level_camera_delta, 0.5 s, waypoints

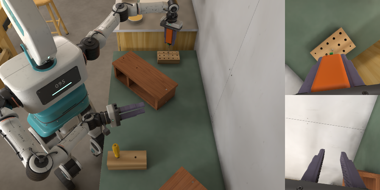R -12 963 685, 95 0 31, 0 100 0, 40. L 167 1026 1255, 1 100 -1, -87 1 50, 42. Base. Camera 1180, -1 78 62, 100 1 0

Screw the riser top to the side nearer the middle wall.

R500500500 L500495501500500500490 B500500500
